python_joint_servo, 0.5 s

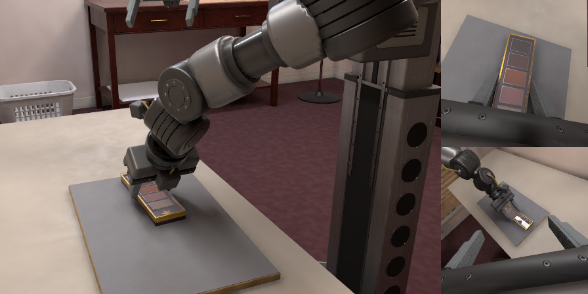R joints 94 37 -73 143 -66 -21 -39, 441 -57 306, 42 65 -63, 81 -58 -5, 110. L joints 85 36 -117 97 -26 10 -116, 525 119 37, 4 -63 -78, -100 -6 0, 53. Torso joints 695. Camera 741 890 427, -39 -85 -37, -91 41 1
right.servo_j([1.641, 0.649, -1.268, 2.496, -1.145, -0.364, -0.689])
right.gripper.move(0.110)
left.servo_j([1.489, 0.627, -2.050, 1.697, -0.446, 0.180, -2.018])
left.gripper.move(0.053)
torso.move(0.695)

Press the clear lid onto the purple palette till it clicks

right.servo_j([1.642, 0.649, -1.267, 2.496, -1.145, -0.363, -0.688])
left.servo_j([1.503, 0.626, -2.046, 1.711, -0.465, 0.173, -2.002])
left.gripper.move(0.040)
